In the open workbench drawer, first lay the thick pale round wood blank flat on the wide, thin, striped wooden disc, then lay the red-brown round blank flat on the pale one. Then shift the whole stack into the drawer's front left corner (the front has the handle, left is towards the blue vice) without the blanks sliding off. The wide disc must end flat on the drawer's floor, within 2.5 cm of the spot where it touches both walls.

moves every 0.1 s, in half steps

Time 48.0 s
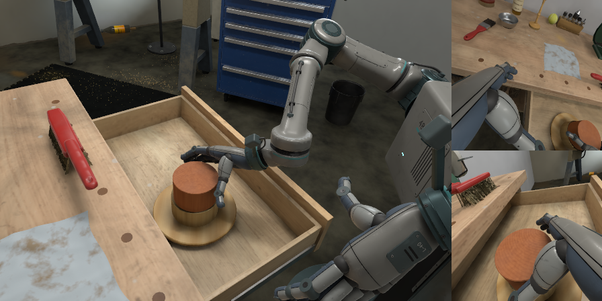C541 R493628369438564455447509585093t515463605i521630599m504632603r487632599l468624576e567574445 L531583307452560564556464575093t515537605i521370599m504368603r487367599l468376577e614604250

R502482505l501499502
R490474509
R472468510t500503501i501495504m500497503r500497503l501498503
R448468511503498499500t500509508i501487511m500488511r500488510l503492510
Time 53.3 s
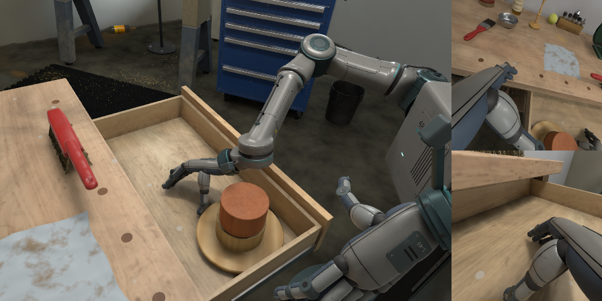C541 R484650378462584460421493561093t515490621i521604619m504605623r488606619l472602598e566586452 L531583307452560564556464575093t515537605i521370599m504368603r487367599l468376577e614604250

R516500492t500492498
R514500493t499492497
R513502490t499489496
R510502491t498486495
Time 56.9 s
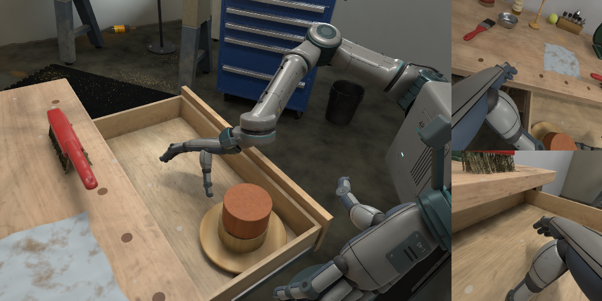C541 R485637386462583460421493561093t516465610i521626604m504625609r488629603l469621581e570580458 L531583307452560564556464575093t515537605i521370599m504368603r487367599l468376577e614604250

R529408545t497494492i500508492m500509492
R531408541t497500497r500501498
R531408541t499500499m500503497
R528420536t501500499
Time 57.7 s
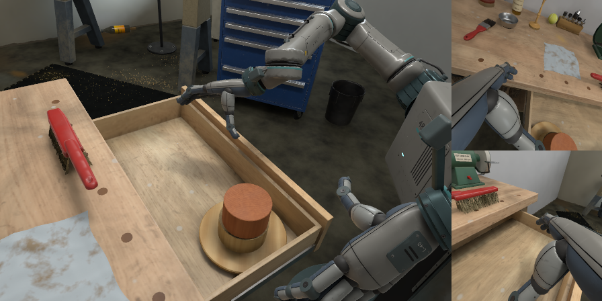C541 R495608399462583460421493561093t515463605i521631599m504632603r487632599l468624577e586567473 L531583307452560564556464575093t515537605i521370599m504368603r487367599l468376577e614604250

R502496501
hold
hold
hold
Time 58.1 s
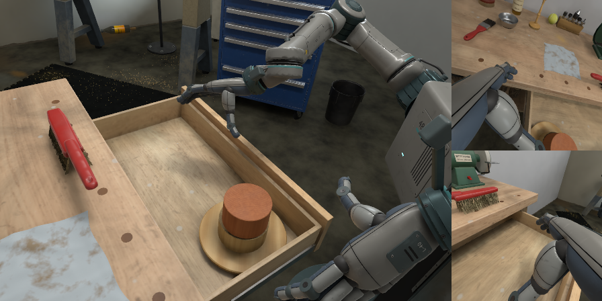C541 R495608399462584460421493561093t515463605i521631599m504632603r487632599l468624577e586567473 L531583307452560564556464575093t515537605i521370599m504368603r487367599l468376577e614604250

hold
hold
hold
hold
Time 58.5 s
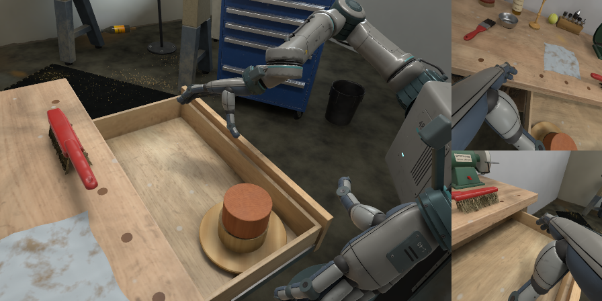C541 R495608399462584460421493561093t515463605i521631599m504632603r487632599l468624577e586567473 L531583307452560564556464575093t515537605i521370599m504368603r487367599l468376577e614604250

done
